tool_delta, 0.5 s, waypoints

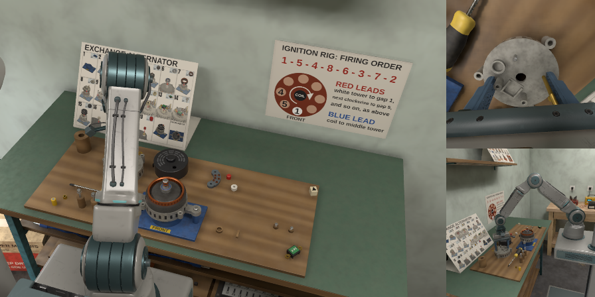R -267 1026 1072, 0 100 0, -45 0 89, 78. Base. Camera 1087, 3 67 74, 100 -4 0

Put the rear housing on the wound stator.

R500500478500500500484 B500500500
